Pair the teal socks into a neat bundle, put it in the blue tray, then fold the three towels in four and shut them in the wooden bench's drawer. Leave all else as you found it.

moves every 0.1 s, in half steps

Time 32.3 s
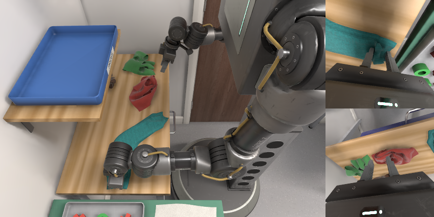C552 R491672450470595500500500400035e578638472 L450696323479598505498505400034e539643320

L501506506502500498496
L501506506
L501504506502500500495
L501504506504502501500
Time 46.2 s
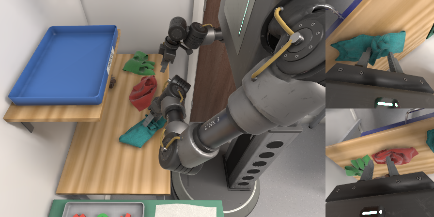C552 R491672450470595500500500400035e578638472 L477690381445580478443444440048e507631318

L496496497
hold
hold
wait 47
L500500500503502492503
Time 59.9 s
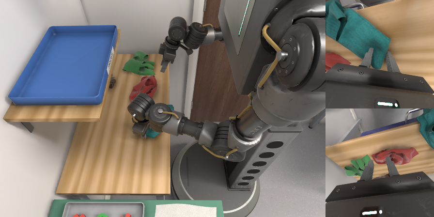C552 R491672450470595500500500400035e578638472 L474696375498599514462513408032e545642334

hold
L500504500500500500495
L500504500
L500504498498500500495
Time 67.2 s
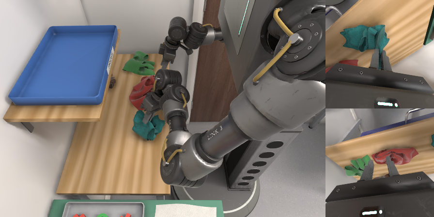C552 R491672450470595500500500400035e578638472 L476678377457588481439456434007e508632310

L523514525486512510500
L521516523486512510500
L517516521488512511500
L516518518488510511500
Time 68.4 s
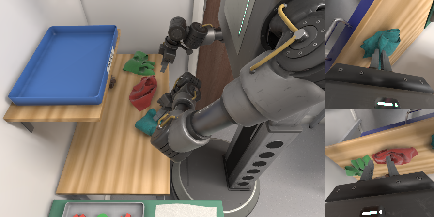C552 R491672450470595500500500400035e578638472 L484689386438574474439434456007e501627328

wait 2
L500500500498500500500
L502504502498500502500
L505508505497500504500
L505510505497500504500
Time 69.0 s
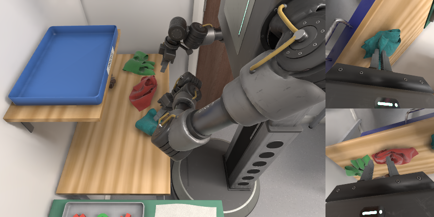C552 R491672450470595500500500400035e578638472 L484689387437573474440433457007e502627329

L503508505497500504505
L502504502
L500500500500500500510
L497498495
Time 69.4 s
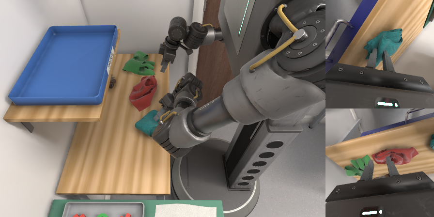C552 R491672450470595500500500400035e578638472 L485691387436572472441431458017e502628331

L495496495500500500509
L495494495
L498492498
L506488501
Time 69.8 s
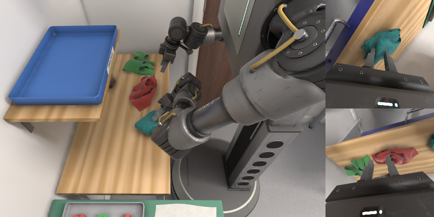C552 R491672450470595500500500400035e578638472 L484689387436572473441431458026e502627330

L513482506502500502504
L521476509
L525472511504500501500
L523474509504500501500
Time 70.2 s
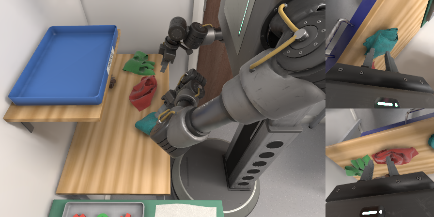C552 R491672450470595500500500400035e578638472 L487686388435571473442431457030e501627331

L515480506504500501505
L506488501507498495500
L498492498512496489503e495500475
L491496491516496484500e500504458
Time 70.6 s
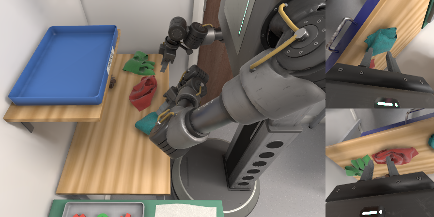C552 R491672450470595500500500400035e578638472 L490682389437574476440435453038e500626329

L487498488519496480503e508512445
L484498484521496477500
L482498483523496477503
L478498483525494477500
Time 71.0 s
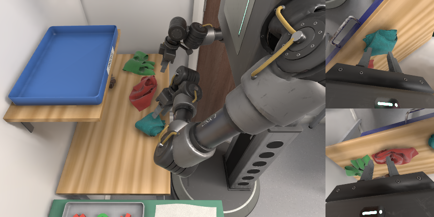C552 R491672450470595500500500400035e578638472 L487681386452587488432455442044e505630316

L478498483526494475503
L476496481524496475500
L476496481523496477503
L478498481523494479500
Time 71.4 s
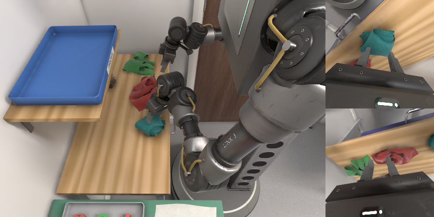C552 R491672450470595500500500400035e578638472 L482680382468595501429476434050e525640309

L480500483523494479503
L482500485521496481500
L485500488519496482503
L489500492516496484500
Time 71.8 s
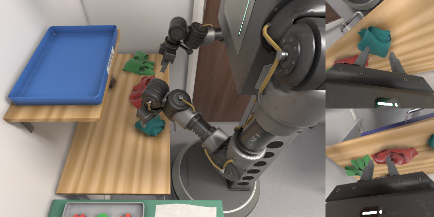C552 R491672450470595500500500400035e578638472 L478680378484597518430501429056e546644323

L494500497512496485500
L498500500507498491500
hold
hold
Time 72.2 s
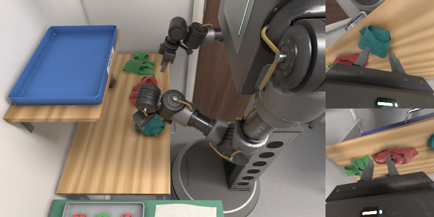C552 R491672450470595500500500400035e578638472 L477680377491597524431511428056e550643332

hold
hold
hold
Le491500491
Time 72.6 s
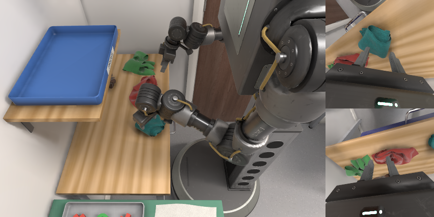C552 R491672450470595500500500400035e578638472 L477680377491597523431511428056e550643332

Le482500483
Le478500483
Le476500485
Le476500487
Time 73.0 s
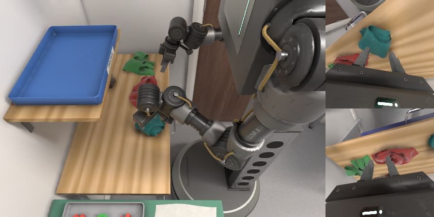C552 R491672450470595500500500400035e578638472 L477680377491597523431511428056e546643329

Le472498486
L500502500500500498500e473498492
L494508501503496492500e482496516
L488516502504492486500e491494537
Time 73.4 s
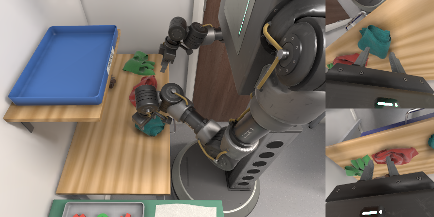C552 R491672450470595500500500400035e578638472 L476682377494597525433514427056e541643329

L487518504504492484500e494492546
L494512503503496490500e496494528
L498504502
hold
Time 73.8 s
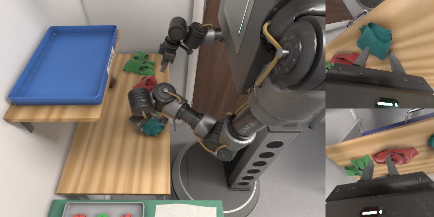C552 R491672450470595500500500400035e578638472 L475684378499596526436520426056e540641335

hold
hold
R500498500
R500488500e502488502 L500490500e500490500
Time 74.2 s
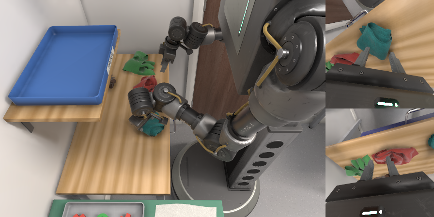C552 R491672450470595500500500400035e578638472 L475684378499596526436519426056e540641335

R500472500e502472500 L500472500e500472500
R500456500e502458502 L500456498e498460498
R500448500e499454506 L502448498e495456493
R500448500e497454508 L500446500e495456493
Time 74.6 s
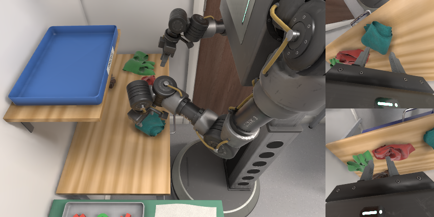C552 R491662450469595500500500400035e577631473 L475674378498596526436519426056e539634334

R500452500e499456504 L500452502e498456498
R500464498e505458495 L500464500e505456507
R500480498e508468487 L502482500e508466513
Re507486493 Le505486509
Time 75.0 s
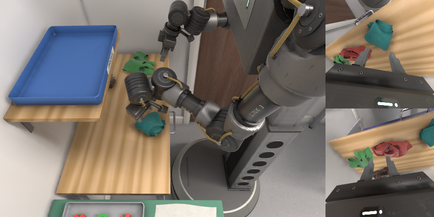C552 R491656450470595500500500400035e578622472 L475668378499596526436519426056e540625335

L500500500
hold
hold
hold
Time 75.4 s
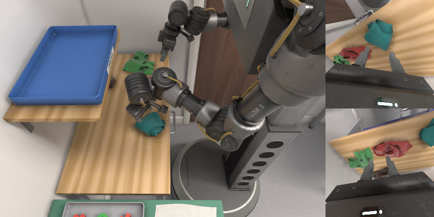C552 R491656450470595500500500400035e578622472 L475668378499596526436519426056e540625335

hold
Le483500492
R500500500 Le469498488
Le467496487
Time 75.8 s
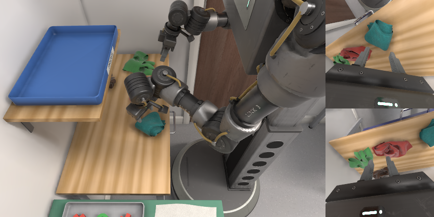C552 R491656450470595500500500400035e578622472 L475668378498596526436519426056e537625333

Le467494489
Le465494487
hold
Le485496494
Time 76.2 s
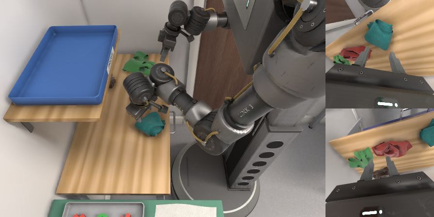C552 R491656450470595500500500400035e578622472 L475668378498596526436519426056e531624331

hold
hold
hold
B496500500
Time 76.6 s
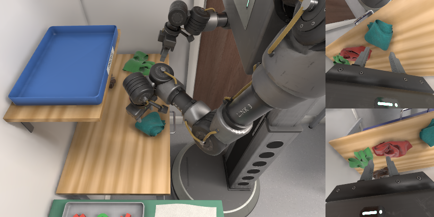C552 R491656450470595500500500400035e578622472 L475668378499596526436519426056e530624331

B484500500
B468500500
B456500500
B452500500
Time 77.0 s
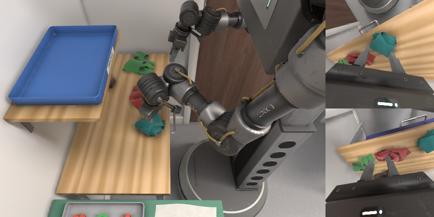C552 R505656450470595500500500400035e589622472 L489668378499596526436519426056e542624331

B457500500
B470500500
R490504501500502500500 B487500500
hold
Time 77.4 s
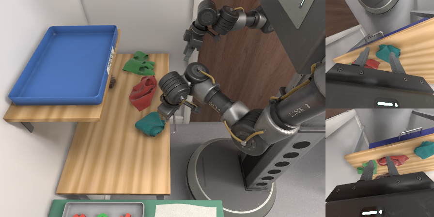C552 R518655450469595500499500400035e603622472 L501667378498596526436519426056e555624331

hold
hold
hold
hold
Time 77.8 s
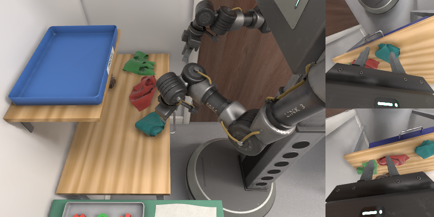C552 R516656450469595500499500400035e603622472 L500667378498596526436519426056e555624331

hold
hold
hold
hold
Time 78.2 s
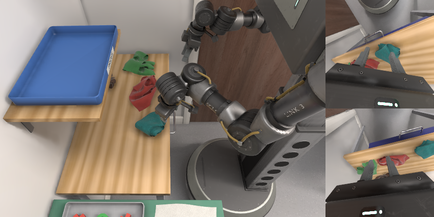C552 R516656450469595500499500400035e603622472 L499668378499596526436519426056e555624331

hold
hold
L496500497498500500500
L489502492496500499500
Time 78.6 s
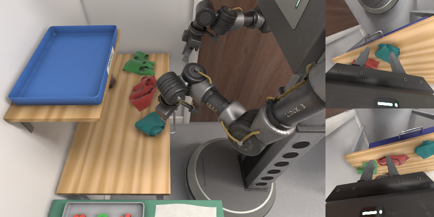C552 R516656450469595500499500400035e603622472 L499668377499597525436519425056e554624331

L483504490494498501500e500500502
L478504485494498501500e503500505
L474506482492498501500e499500504
L466506479490498503500e496498501
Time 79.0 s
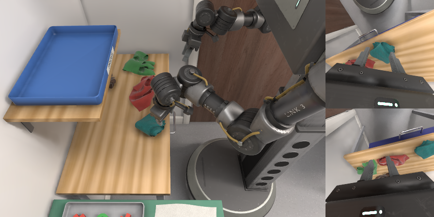C552 R516656450469595500499500400035e603622472 L494669374498598520437514424056e554623331

L461506477487498504500e496498499
L457508476487498504500e494498499
L455510476487498504500e494498501
L453510477489498507500e494498501
